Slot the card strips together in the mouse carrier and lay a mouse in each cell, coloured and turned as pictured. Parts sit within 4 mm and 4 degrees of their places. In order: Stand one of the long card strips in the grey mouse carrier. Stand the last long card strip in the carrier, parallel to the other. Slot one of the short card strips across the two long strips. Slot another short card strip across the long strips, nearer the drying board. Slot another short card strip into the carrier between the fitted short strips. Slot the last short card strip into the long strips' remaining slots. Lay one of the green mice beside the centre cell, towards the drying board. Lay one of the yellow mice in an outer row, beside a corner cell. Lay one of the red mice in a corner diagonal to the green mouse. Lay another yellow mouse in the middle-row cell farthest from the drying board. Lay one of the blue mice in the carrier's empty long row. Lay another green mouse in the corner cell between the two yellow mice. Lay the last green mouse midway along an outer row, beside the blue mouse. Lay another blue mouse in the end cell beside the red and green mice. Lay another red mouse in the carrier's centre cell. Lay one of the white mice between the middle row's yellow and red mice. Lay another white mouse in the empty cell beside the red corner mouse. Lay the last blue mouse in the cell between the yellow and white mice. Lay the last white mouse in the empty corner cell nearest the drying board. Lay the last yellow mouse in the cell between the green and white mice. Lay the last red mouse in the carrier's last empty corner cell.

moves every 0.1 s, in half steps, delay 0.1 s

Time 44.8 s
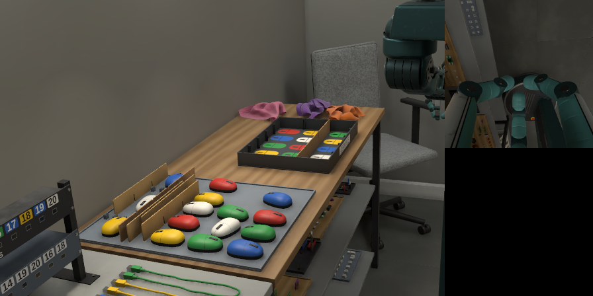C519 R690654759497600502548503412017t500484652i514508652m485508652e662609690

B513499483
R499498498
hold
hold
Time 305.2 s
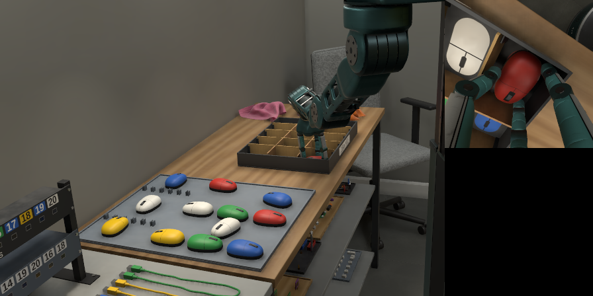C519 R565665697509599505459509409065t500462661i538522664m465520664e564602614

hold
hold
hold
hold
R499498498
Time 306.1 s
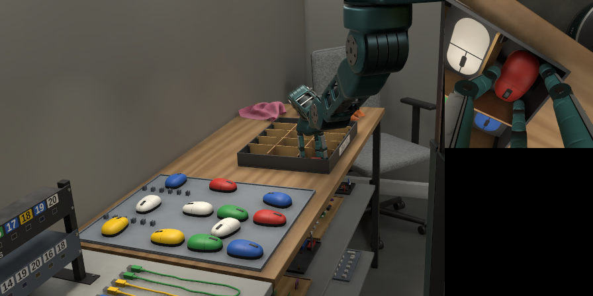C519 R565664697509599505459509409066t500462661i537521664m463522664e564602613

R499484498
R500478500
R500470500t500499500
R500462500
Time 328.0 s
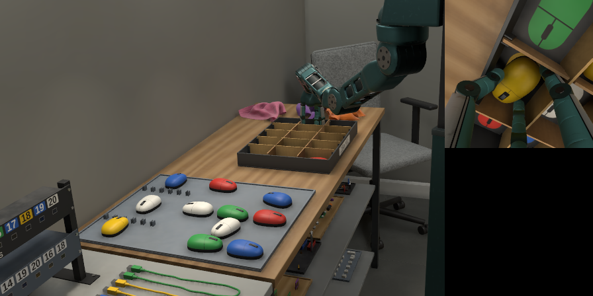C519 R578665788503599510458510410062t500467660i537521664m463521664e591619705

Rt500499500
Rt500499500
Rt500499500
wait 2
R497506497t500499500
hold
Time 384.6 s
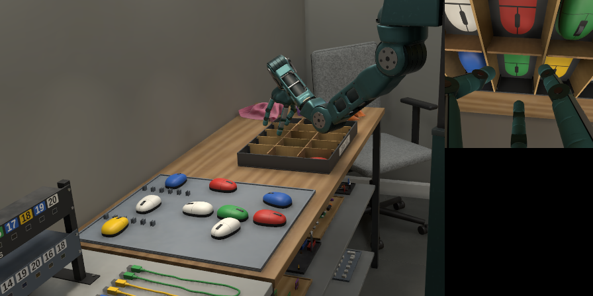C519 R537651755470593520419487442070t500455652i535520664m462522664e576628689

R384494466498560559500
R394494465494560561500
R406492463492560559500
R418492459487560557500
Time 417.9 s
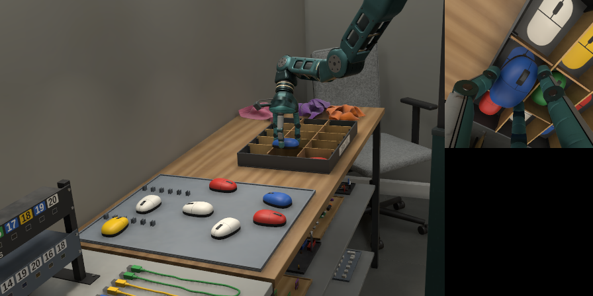C519 R543651712498600494537506593063t500461661i533519664m463521664e587583678

hold
R499504503499500503500
R499512503497502503500t500506499m504498500
R501526502
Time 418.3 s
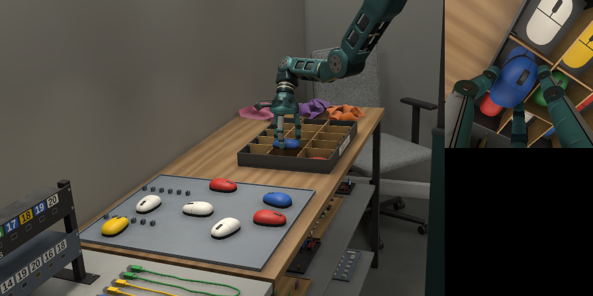C519 R543652712497600493538508592063t500461661i533519664m463521664e587583678

R500538500
R500542500
R498540501
R500534500
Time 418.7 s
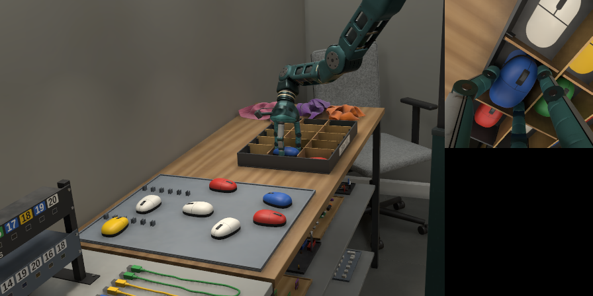C519 R543660712496600492539508592064t500461660i533519664m463521664e586581681

R500524500
R500516500
R500510500
Rm502499500
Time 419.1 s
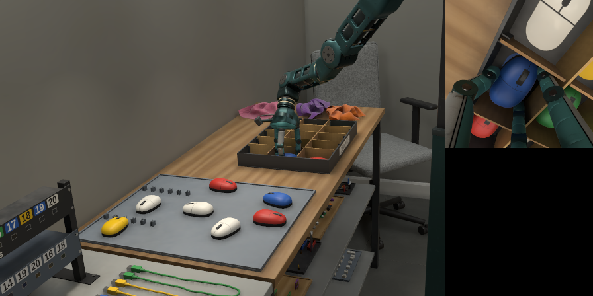C519 R543665712496600493539508592063t500461660i533519664m464521664e583577685

R500502500500500500500t500504500
R500502500
hold
Rt500499500
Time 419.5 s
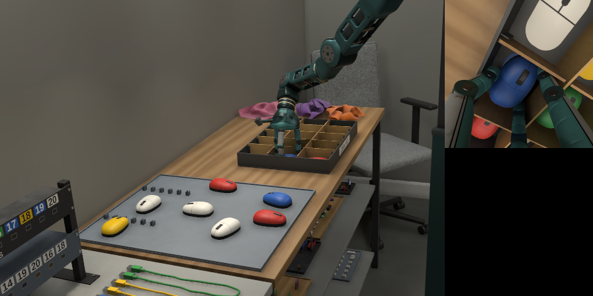C519 R543666712496600493539508592063t500461661i533519664m463521664e583576685

hold
Rm501499500
Rt500499500
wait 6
Ri498499500
R499500498
R499498498
R499496498
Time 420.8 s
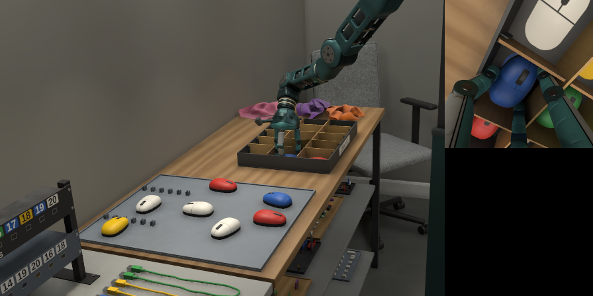C519 R543665712496600493539508592064t500460661i533519664m464521664e583577685

R499492498
R499488498
hold
Rt500499500
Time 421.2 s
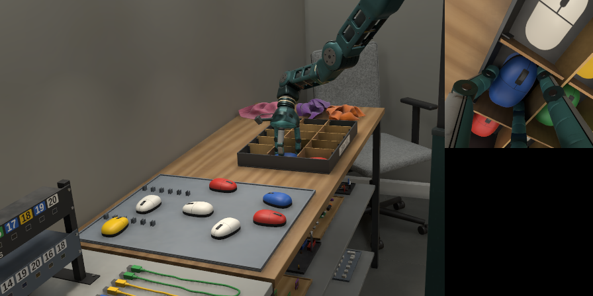C519 R543664712496600493539508592064t500459661i533519664m464521664e584578684

Rt500499500
Rt500499500
R500498500
R500490500
R500480500
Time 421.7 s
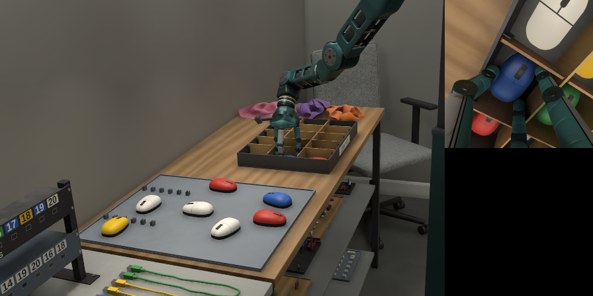C519 R542663712496600493539508592062t500459661i531518664m464521664e584578683

R500470500t500499500
R502462499
R502462499
R500470500
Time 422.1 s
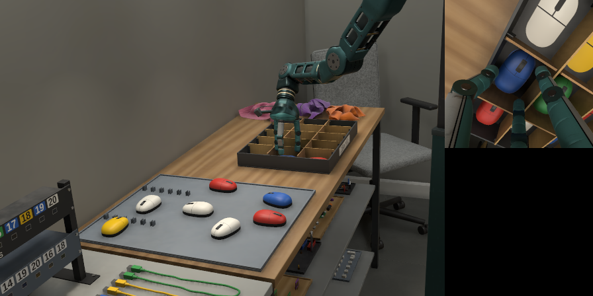C519 R543656712496600493539508592063t500458661i531518664m464521664e586581680

R500482500t500499500
hold
hold
hold
Rt500503500
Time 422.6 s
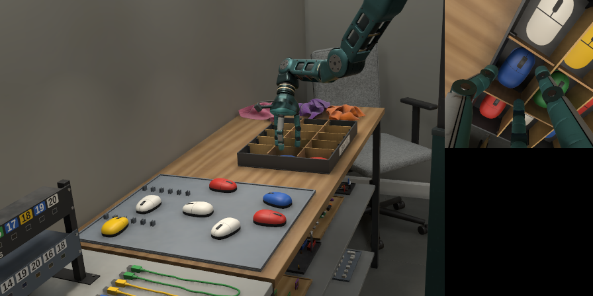C519 R543653712496600493539508592063t500458661i531518664m464521664e587583679

hold
Rt500503500
Rt500503500
Rt500503500
Rt500503500
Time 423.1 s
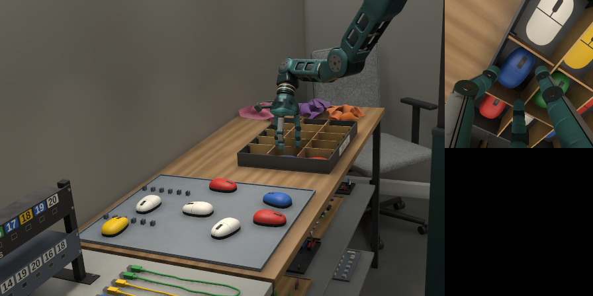C519 R543653712496600493539508592061t500462661i531518664m464521664e587583679

Rt500503500
Rt500503500
Rt500503500
Rt500503500
Rt500503500
Rt500503499
Rt500528491
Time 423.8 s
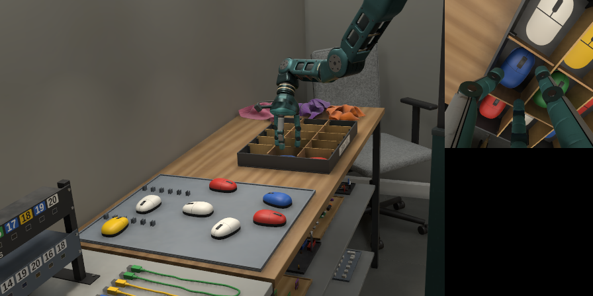C519 R543653712496600493539508592057t500468661i531518664m464521664e587583679

Rt500528490
Rt500527488
Rt500524484
Rt500522483
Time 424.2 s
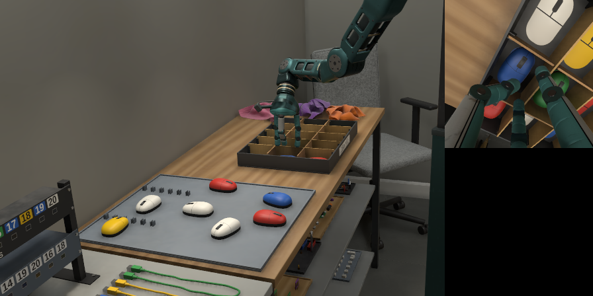C519 R543653712496600493539508592038t500496651i531518664m464521664e587583679

Rt500520481
Rt500517479
Rt500509489
Rt500505494
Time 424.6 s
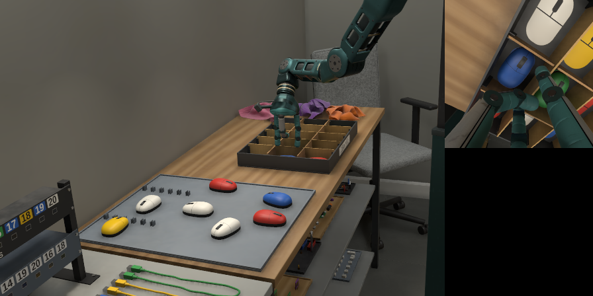C519 R543653712496600493539508592050t500522628i531518664m464521664e587583679

R497500497t500501496
R490500482504502499500
R485502465507506496500t500501496
R481502456509506495500t500501496
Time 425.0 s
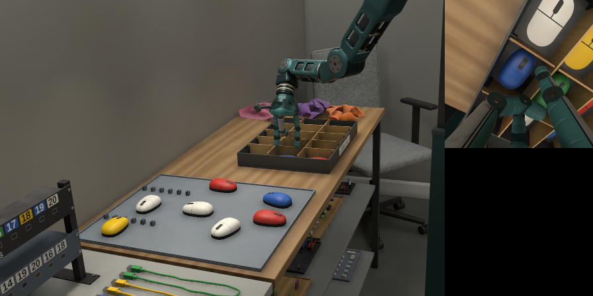C519 R542653711497600494539507592053t500527620i531518664m464521664e587584677

R481500454509506495500t500501495
R481502456509506495500t500501495
R481502462509506495500t500501495
R488504476t500501495
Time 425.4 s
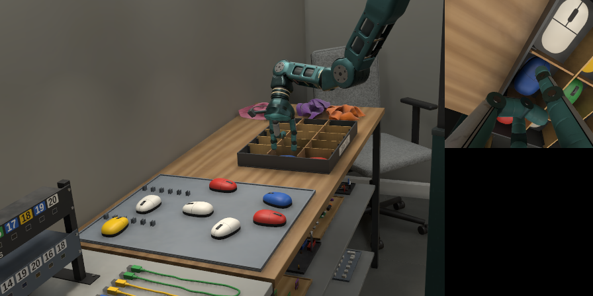C519 R538654701501600501544499590054t500528614i531518664m464521664e588589668

R496510493t500501495
R500518500t500501495
R501522502t500500497
R500526500
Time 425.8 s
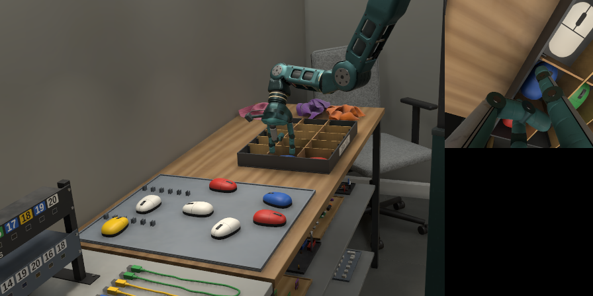C519 R536656698502600503545497589055t500530608i531518664m464521664e588590665

R500528500
R500524500
R500518500
R500510500
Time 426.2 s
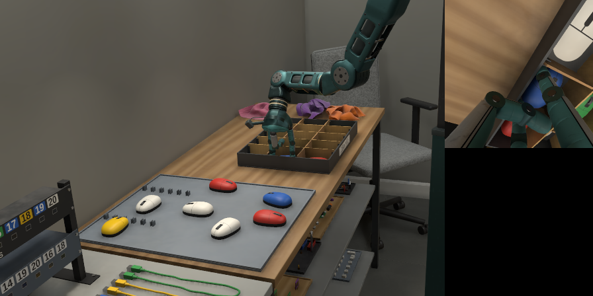C519 R536662698502600503545497589055t500529606i531518664m464521664e587589666

R500506500
R501502502501504502500
R499500504500508500500
R499500504500510500500
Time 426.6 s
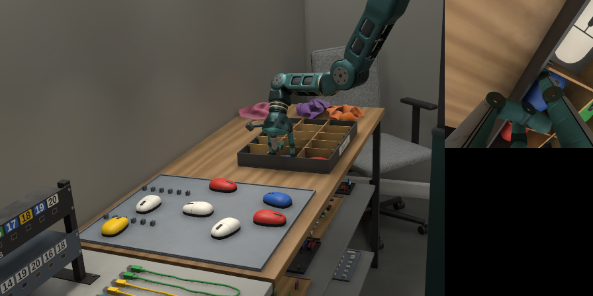C519 R536663699502600503546497589055t500529606i531518664m464521664e588589666

R499500504500510500500
R501500504500510500500
R501500502500508500500
R503500501500502500500
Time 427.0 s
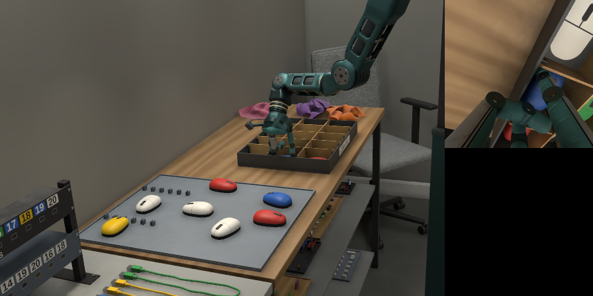C519 R536663700502600502553497585055t500529606i531518664m464521664e588589666

R504500501500496500500
R504500499502492499500
R504500499500492500500
R504500499500492500500
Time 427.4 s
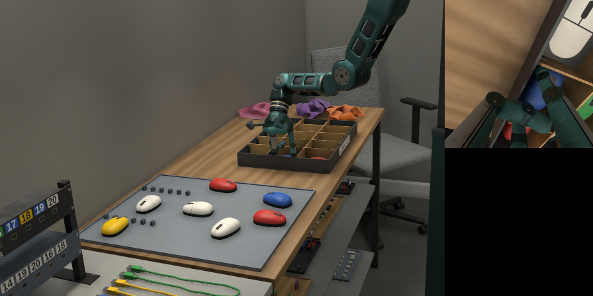C519 R537663700502600503551496586055t500529606i531518664m464521664e588589666

R503500501500492500500
R504500499500492500500
R504500501500492500500
hold
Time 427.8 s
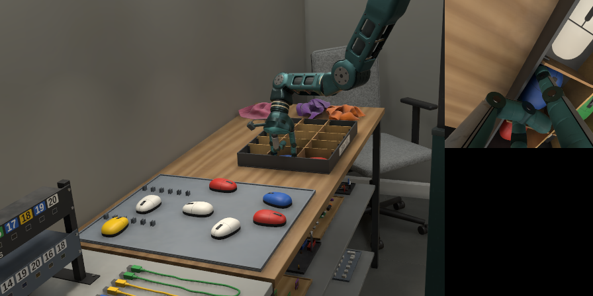C519 R538663699502600503546497589055t500529606i531518664m464521664e588589666

hold
R497500499
hold
R497494499
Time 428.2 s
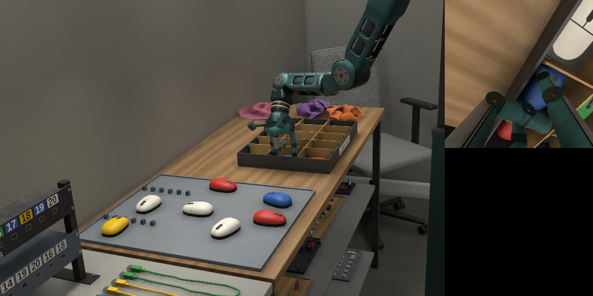C519 R538663699502600503544497590055t500529606i531518664m464521664e588589666

R500488500
R500478500
R500470500
R499464498
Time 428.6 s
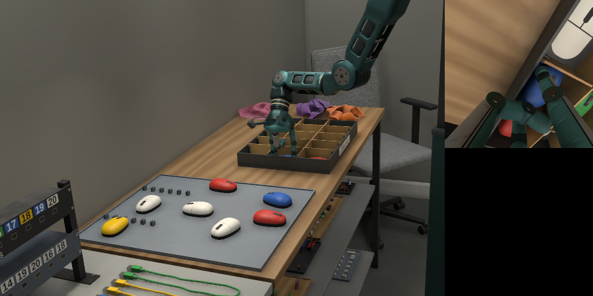C519 R538661700502600503544496590055t500529606i531518664m464521664e588589666

R503464503
R511478526494496502500
R518494549487494506500
R522500560485494507500
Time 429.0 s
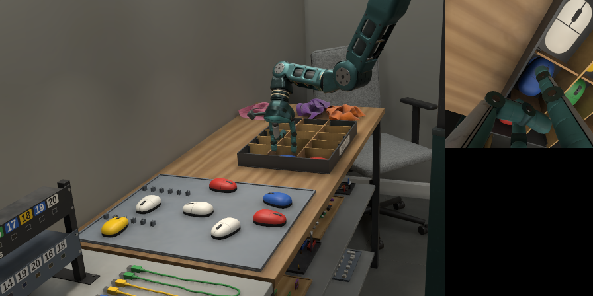C519 R538654701501600502543498590055t500529606i531518664m464521664e589589667

R521500558487494506500
R514500536493494504500
R506500511
hold
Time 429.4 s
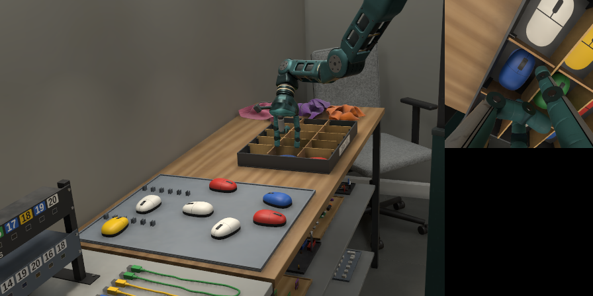C519 R542654712496600493539508592055t500529606i531518664m464521664e587582679

R499498498
hold
hold
hold
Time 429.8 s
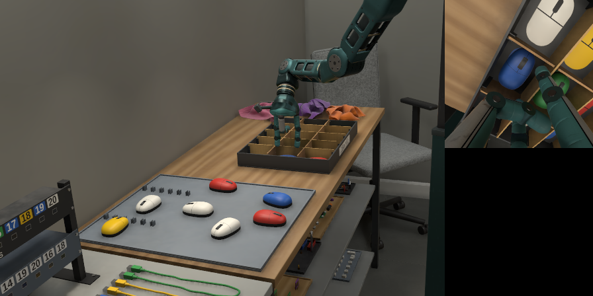C519 R542654712496600493539508592055t500529606i531518664m464521664e587582679

R501500502
hold
hold
hold
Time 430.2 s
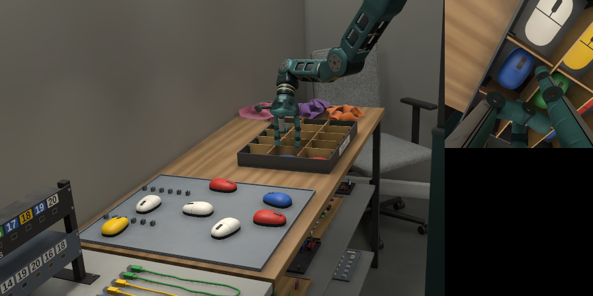C519 R543654713496600493539508592055t500529606i531518664m464521664e587582679

hold
hold
hold
hold
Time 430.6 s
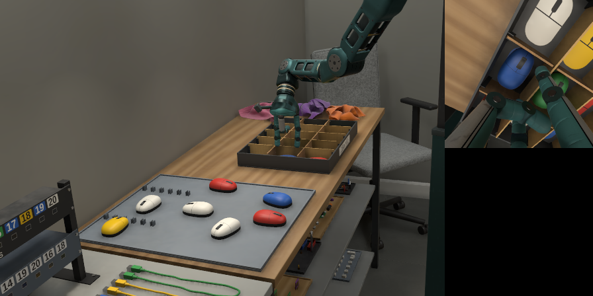C519 R543654713496600493539508592055t500529606i531518664m464521664e587582679

hold
R501500497
hold
R499500498
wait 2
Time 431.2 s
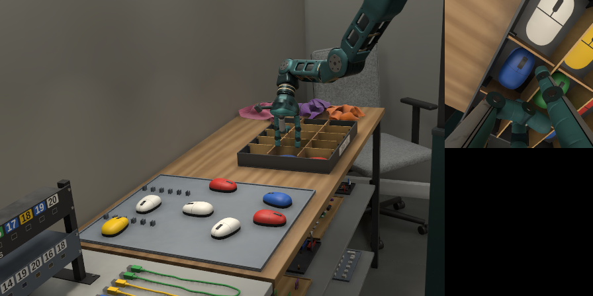C519 R543654712496600493539508592055t500529606i531518664m464521664e587583679

Rt500500501m499500500
Rt500491517i506504500m494504500
Rt500459543i520512498m482511497
Rt500418548i533519493m470517492
Rt500403529i530518491m473516491
